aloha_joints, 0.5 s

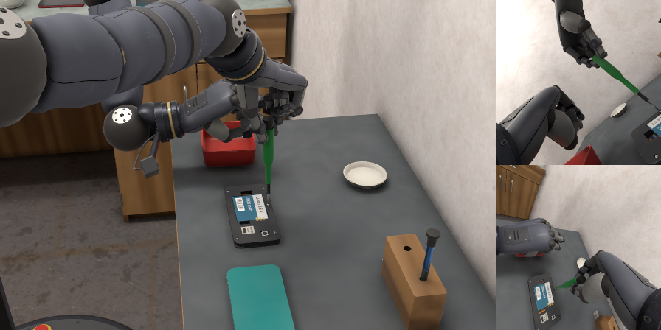R joints 56 44 -86 108 47 -42 16, 480 -82 1020, 7 -1 -100, 57 82 3, 1, tips 17 37 124, 16 61 125, 7 45 63, -10 43 56, -22 42 51. L joints 17 11 -82 74 -78 -88 105, 473 34 961, 83 26 -49, -51 2 -86, 0, tips 21 -44 81, 17 -48 124, 6 -44 74, -10 -40 66, -23 -38 60. Torso joints 920. Base. Camera 509 -868 1489, -6 83 -56, 100 7 -1
[0.305, 0.184, -1.439, 1.285, -1.362, -1.541, 1.832, 0.00, 0.021, -0.044, 0.081, 0.017, -0.048, 0.124, 0.006, -0.044, 0.074, -0.010, -0.040, 0.066, -0.023, -0.038, 0.060, 0.985, 0.771, -1.504, 1.877, 0.824, -0.732, 0.281, 0.01, 0.017, 0.037, 0.124, 0.016, 0.061, 0.125, 0.007, 0.045, 0.063, -0.010, 0.043, 0.056, -0.022, 0.042, 0.051, 0.920, 0.000, 0.000, 0.000]

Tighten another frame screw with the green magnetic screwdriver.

[0.306, 0.184, -1.438, 1.285, -1.362, -1.540, 1.832, 0.00, 0.021, -0.044, 0.081, 0.017, -0.048, 0.125, 0.006, -0.044, 0.075, -0.010, -0.040, 0.066, -0.023, -0.038, 0.060, 0.898, 0.753, -1.430, 1.919, 0.619, -0.854, 0.544, 0.00, 0.019, 0.055, 0.117, 0.019, 0.043, 0.118, 0.007, 0.045, 0.063, -0.010, 0.042, 0.056, -0.021, 0.041, 0.051, 0.920, 0.000, 0.000, 0.000]
